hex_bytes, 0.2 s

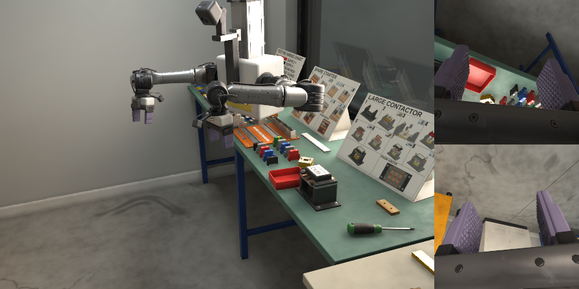R -378 573 1632, -13 97 -20, 82 -1 -57, 64. L -25 534 1247, 1 100 -1, -55 2 84, 79. Base. Camera 763, -3 40 92, 100 7 0

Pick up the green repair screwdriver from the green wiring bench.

81D6FF6AA7055C35767866E860488C82E81A8A787E800800800
